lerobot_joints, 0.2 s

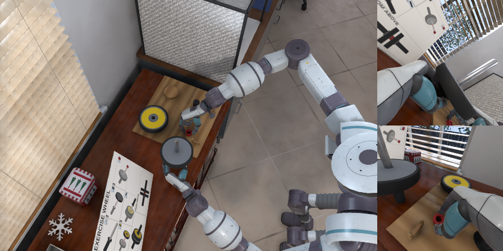R joints 132 61 -110 101 76 -36 56, 819 -265 29, -3 37 -93, 100 -1 -4, 15, tips 21 33 153, 23 83 155, 8 54 93. L joints 62 15 -27 94 70 -26 49, 848 -84 76, 10 -99 1, -99 -10 -1, 27, tips 23 -34 153, 30 -81 155, 7 -81 154. Torso joints 285. Base. Camera 710 510 1599, 7 -46 -89, -98 -18 2
{"right_j1.pos": 131.6, "right_j2.pos": 60.9, "right_j3.pos": -109.7, "right_j4.pos": 101.3, "right_j5.pos": 75.8, "right_j6.pos": -36.2, "right_j7.pos": 56.4, "right_grip.pos": 13, "right_thumb_x.pos": 21.0, "right_thumb_y.pos": 33.4, "right_thumb_z.pos": 153.0, "right_index_x.pos": 22.8, "right_index_y.pos": 83.4, "right_index_z.pos": 154.8, "right_middle_x.pos": 8.3, "right_middle_y.pos": 54.3, "right_middle_z.pos": 92.8, "left_j1.pos": 62.0, "left_j2.pos": 14.6, "left_j3.pos": -26.8, "left_j4.pos": 94.1, "left_j5.pos": 69.9, "left_j6.pos": -26.4, "left_j7.pos": 48.7, "left_grip.pos": 23, "left_thumb_x.pos": 22.7, "left_thumb_y.pos": -34.0, "left_thumb_z.pos": 153.3, "left_index_x.pos": 30.3, "left_index_y.pos": -81.1, "left_index_z.pos": 154.6, "left_middle_x.pos": 6.9, "left_middle_y.pos": -81.5, "left_middle_z.pos": 154.2, "t1.pos": 284.7, "forward.pos": 0.0, "left.pos": 0.0, "turn_left.pos": 0.0}

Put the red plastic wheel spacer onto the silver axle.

{"right_j1.pos": 132.2, "right_j2.pos": 61.1, "right_j3.pos": -109.3, "right_j4.pos": 101.6, "right_j5.pos": 77.1, "right_j6.pos": -37.4, "right_j7.pos": 55.7, "right_grip.pos": 0, "right_thumb_x.pos": 26.0, "right_thumb_y.pos": 71.4, "right_thumb_z.pos": 138.1, "right_index_x.pos": 29.8, "right_index_y.pos": 45.4, "right_index_z.pos": 139.8, "right_middle_x.pos": 8.3, "right_middle_y.pos": 53.3, "right_middle_z.pos": 89.2, "left_j1.pos": 61.9, "left_j2.pos": 14.6, "left_j3.pos": -26.8, "left_j4.pos": 94.2, "left_j5.pos": 69.8, "left_j6.pos": -26.4, "left_j7.pos": 48.8, "left_grip.pos": 10, "left_thumb_x.pos": 26.8, "left_thumb_y.pos": -72.0, "left_thumb_z.pos": 138.3, "left_index_x.pos": 29.1, "left_index_y.pos": -55.0, "left_index_z.pos": 145.4, "left_middle_x.pos": 6.4, "left_middle_y.pos": -70.0, "left_middle_z.pos": 150.0, "t1.pos": 284.7, "forward.pos": 0.0, "left.pos": -0.1, "turn_left.pos": 0.0}
